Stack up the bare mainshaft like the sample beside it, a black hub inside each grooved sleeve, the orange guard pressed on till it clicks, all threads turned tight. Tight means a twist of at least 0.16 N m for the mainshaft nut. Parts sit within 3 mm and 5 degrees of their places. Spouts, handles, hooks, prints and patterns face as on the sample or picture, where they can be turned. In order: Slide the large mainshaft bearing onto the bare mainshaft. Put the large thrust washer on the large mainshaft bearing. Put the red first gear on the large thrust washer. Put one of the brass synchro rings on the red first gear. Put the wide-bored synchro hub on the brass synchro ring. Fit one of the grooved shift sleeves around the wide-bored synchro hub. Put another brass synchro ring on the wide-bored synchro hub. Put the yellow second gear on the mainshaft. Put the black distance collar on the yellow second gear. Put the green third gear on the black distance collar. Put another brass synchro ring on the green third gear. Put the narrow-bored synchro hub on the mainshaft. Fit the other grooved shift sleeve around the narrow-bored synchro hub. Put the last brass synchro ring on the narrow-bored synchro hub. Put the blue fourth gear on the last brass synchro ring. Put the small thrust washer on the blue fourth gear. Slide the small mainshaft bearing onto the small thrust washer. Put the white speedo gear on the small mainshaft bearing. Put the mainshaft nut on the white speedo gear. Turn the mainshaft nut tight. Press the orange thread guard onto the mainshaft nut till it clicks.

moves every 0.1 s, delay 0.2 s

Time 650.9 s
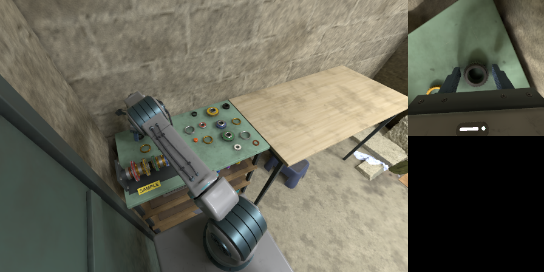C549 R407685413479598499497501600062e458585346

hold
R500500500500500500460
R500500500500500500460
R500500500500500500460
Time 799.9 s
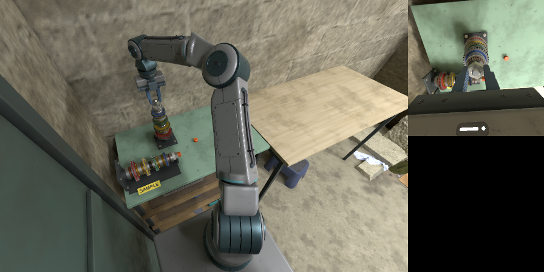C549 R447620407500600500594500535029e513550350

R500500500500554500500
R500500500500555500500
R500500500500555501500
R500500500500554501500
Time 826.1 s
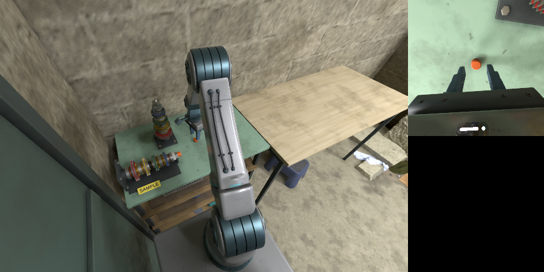C549 R490677405500600500439500579036e503550349

R500517501
R500510500
hold
hold
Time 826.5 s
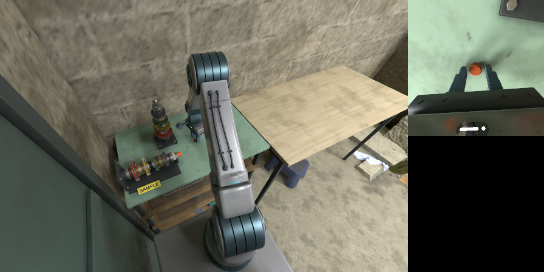C549 R490684405500600500439500579036e502555352

hold
R501500500500500500464
hold
R500500500
hold
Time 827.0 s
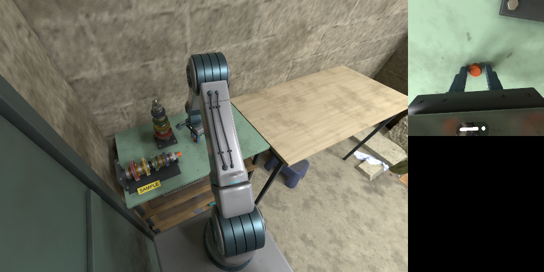C549 R490684405500600500439500579023e502555352

R499492500
R497479500
R492467500
R486458500
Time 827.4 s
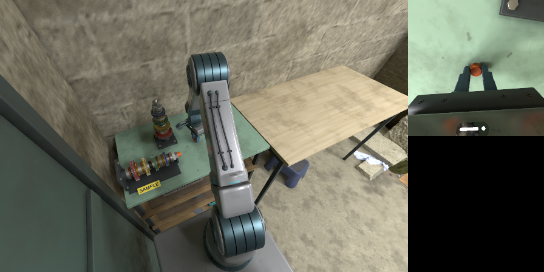C549 R490682405500600500439500579023e502552350

R482454500
R480453500
R478453500
R478453501
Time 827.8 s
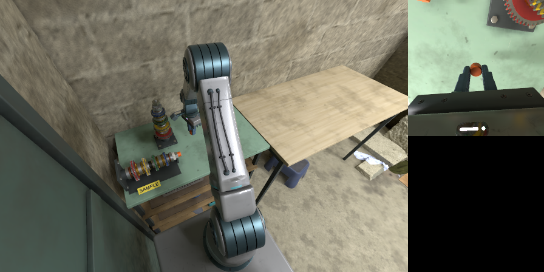C549 R483664405500600501439499579023e501543341

R479454501
R479454501
R479454501
R479454501
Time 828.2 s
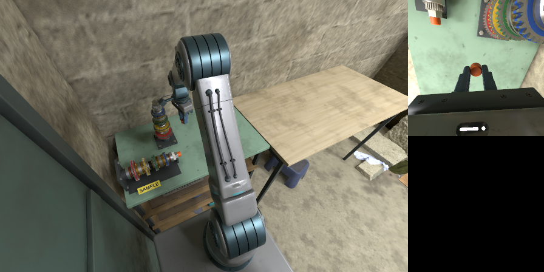C549 R474643406500600501439499579023e499537333

R479454500
R478454501
R475457501
R470461502
